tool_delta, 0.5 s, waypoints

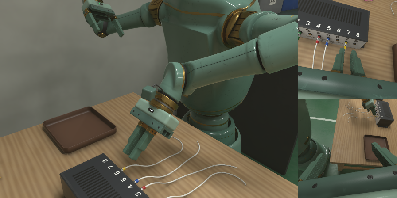R -142 212 936, 46 63 -62, -61 -29 -74, 110. L -41 392 483, -55 70 -45, -63 0 77, 15. Camera 464, 0 46 89, 100 0 0

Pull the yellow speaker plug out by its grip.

R500500500 L501495539500501500500
